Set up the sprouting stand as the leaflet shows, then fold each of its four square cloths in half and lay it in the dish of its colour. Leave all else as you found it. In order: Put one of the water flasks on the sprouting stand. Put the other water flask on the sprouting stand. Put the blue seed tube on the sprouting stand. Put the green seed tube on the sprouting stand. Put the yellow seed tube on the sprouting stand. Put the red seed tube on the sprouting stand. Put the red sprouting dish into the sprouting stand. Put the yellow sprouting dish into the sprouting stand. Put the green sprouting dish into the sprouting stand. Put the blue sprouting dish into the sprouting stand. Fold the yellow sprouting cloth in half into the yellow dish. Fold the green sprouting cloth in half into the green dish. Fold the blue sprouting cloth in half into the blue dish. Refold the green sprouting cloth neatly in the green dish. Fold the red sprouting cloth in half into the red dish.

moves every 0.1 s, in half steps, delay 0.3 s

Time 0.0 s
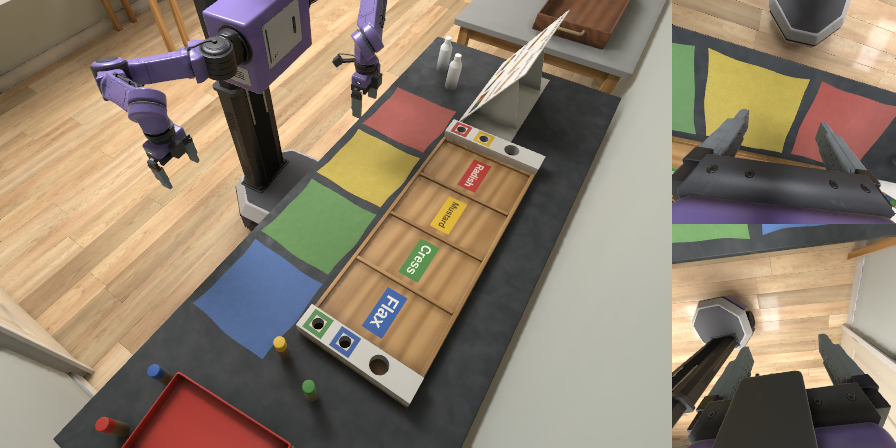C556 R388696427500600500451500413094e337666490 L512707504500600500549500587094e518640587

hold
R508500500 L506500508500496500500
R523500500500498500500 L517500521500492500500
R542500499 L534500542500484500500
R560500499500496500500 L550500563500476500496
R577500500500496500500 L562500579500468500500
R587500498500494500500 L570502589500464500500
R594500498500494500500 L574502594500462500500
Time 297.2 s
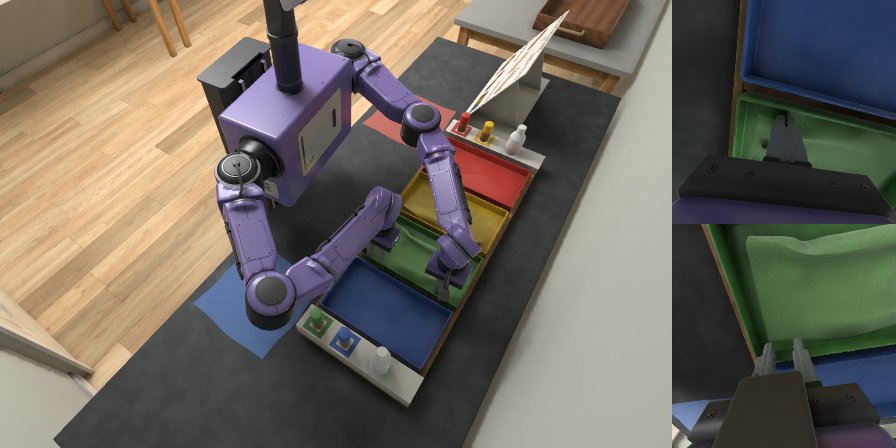C556 R518737387500600500583500444027e461672326 L558741364500600500414500551002e545674446

R500514500
R500510500
hold
hold
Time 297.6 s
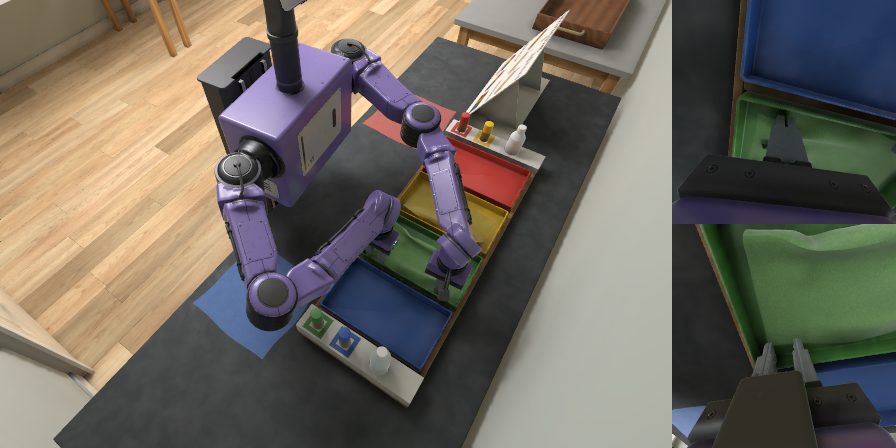C556 R517741388500600500583500444027e462674326 L558741364500600500414500551002e545674446

hold
hold
R502502501
R502504501
R500506500
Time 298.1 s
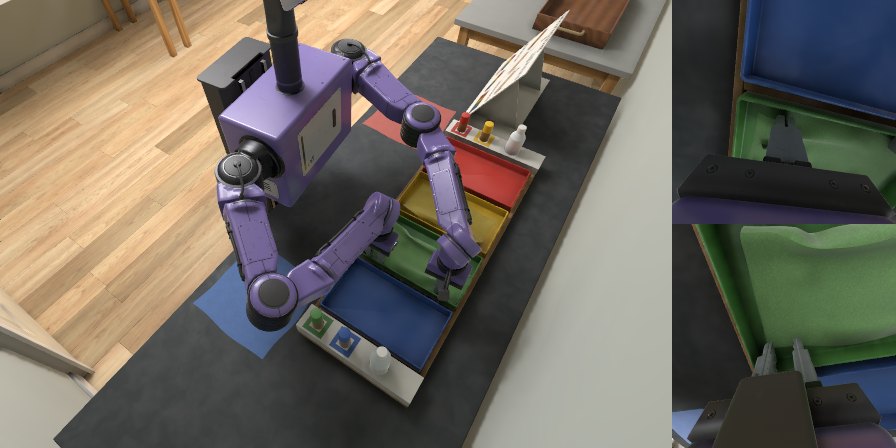C556 R517742388500600500583500444027e462674326 L558741364500600500414500551002e545674446

R501506498500500500497
R501506498500500500509
hold
R501504498
hold
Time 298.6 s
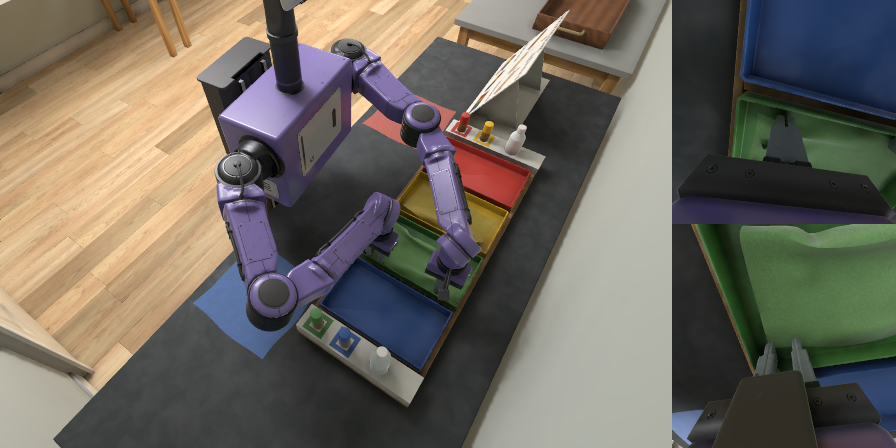C556 R517742388500600500583500444024e462674326 L558741364500600500414500551002e545674446

hold
hold
hold
R500504500500500500494
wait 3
R501504498500500500495
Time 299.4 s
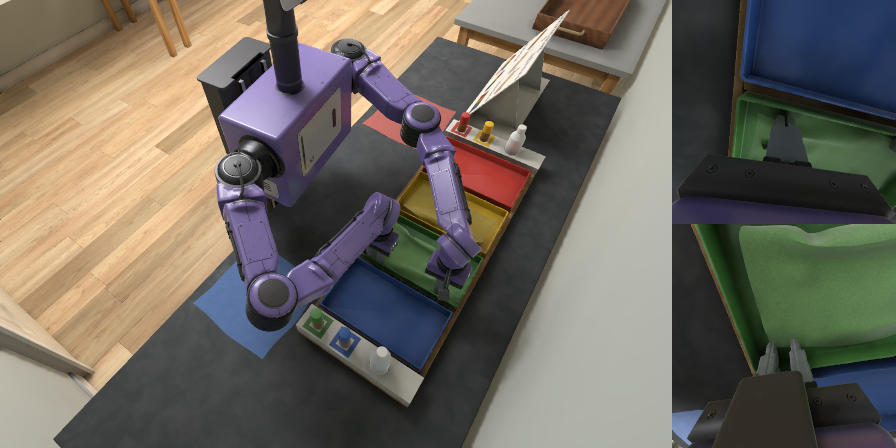C556 R517742388501600500583500444020e461674326 L558741364500600500414500551002e545674446

hold
R501504498500500500496
hold
R500504500499500502494
R500504500499502502494
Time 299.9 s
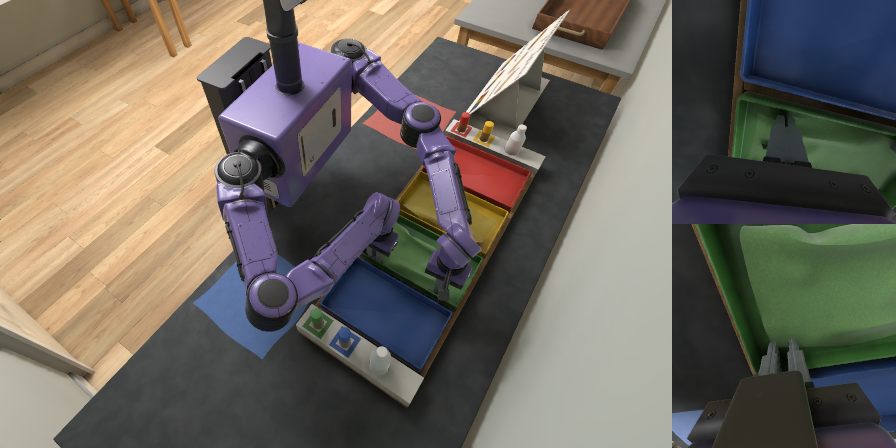C556 R517742388501600500583500444015e461674326 L558741364500600500414500551002e545674446

R501504498499502502495
hold
R501504498500500500500
hold
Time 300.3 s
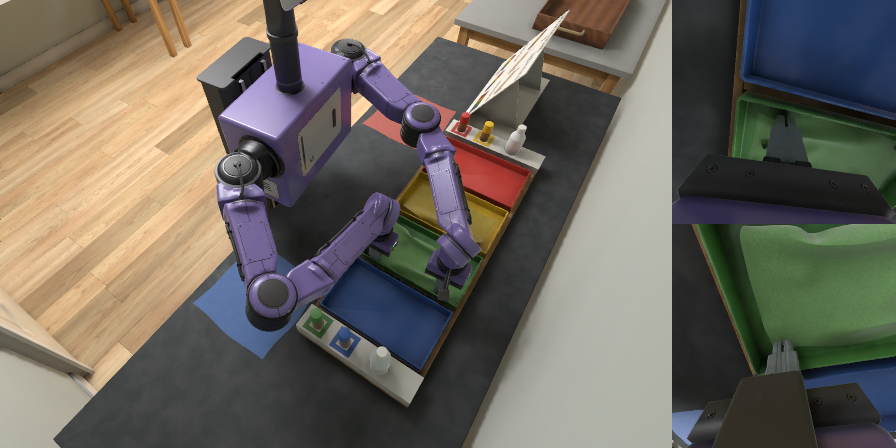C556 R517742388500600500583500444002e461674326 L558741364500600500414500550002e545674446

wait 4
R500500500 L500500500
R502496501 L498498499500502500500
R501490502 L498492501500504500500
R503482503498500501500 L498486501
R503476505 L499480504500506500500
